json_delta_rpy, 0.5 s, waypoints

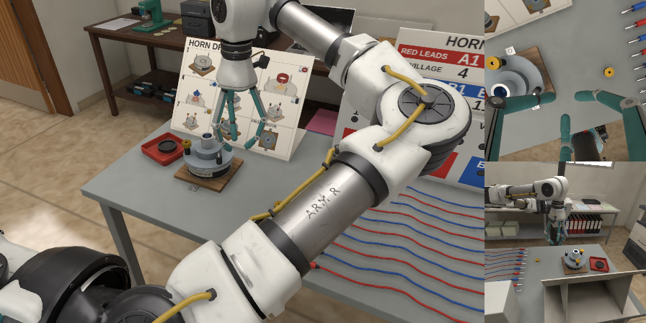R 566 -130 975, 1 0 -100, -83 -55 -1, 34, tips 0 -23 199, 20 11 199, -20 12 199. Base. Camera 0 -333 1385, 75 25 -61, 32 -95 0

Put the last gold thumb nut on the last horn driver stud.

{"arm": {"position": {"x": -24.4, "y": -107.7, "z": -72.6}, "rotation": {"roll": -0.6, "pitch": 0.4, "yaw": 41.5}, "thumb": {"thumb_x": 0.0, "thumb_y": 0.7, "thumb_z": -0.1}, "index": {"index_x": 0.1, "index_y": 0.1, "index_z": 0.0}, "middle": {"middle_x": -0.1, "middle_y": 0.0, "middle_z": 0.0}}, "base": {"forward": -0.1, "left": 0.0, "turn_left": 0.0}}
